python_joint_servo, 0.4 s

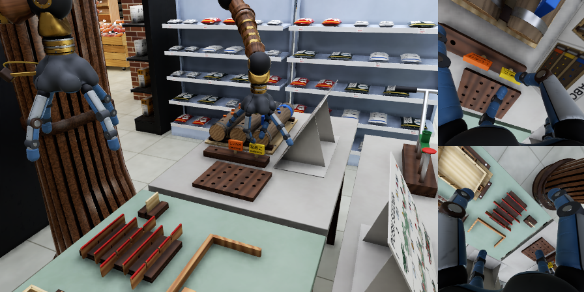R joints 92 60 -102 125 59 -97 -55, 474 -422 339, 0 0 -100, 0 100 0, 195, tips 0 -110 179, 109 0 179, 0 109 179, -109 0 179. L joints 45 65 -119 84 65 -61 -52, 638 238 113, 0 0 -100, 25 97 0, 30, tips 0 25 179, 146 0 157, 0 -25 179, -146 0 157. Torso joints 641. Base. Camera 1100 -882 621, -45 79 -41, 87 48 -2
right.servo_j([1.598, 1.055, -1.786, 2.182, 1.028, -1.701, -0.966])
right.gripper.move(0.195)
right.move_thumb(0.000, -0.110, 0.179)
right.move_index(0.109, 0.000, 0.179)
right.move_middle(0.000, 0.109, 0.179)
right.move_ring(-0.109, 0.000, 0.179)
left.servo_j([0.778, 1.136, -2.078, 1.462, 1.128, -1.067, -0.903])
left.gripper.move(0.030)
left.move_thumb(0.000, 0.025, 0.179)
left.move_index(0.146, 0.000, 0.157)
left.move_middle(0.000, -0.025, 0.179)
left.move_ring(-0.146, 0.000, 0.157)
torso.move(0.641)
base.move(0.000, 0.000, 0.000)

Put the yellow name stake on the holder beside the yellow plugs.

left.servo_j([0.767, 1.096, -2.081, 1.405, 1.115, -1.037, -0.920])
left.gripper.move(0.022)
left.move_thumb(0.000, 0.020, 0.177)
left.move_index(0.144, 0.000, 0.159)
left.move_middle(0.000, -0.017, 0.175)
left.move_ring(-0.144, 0.000, 0.159)
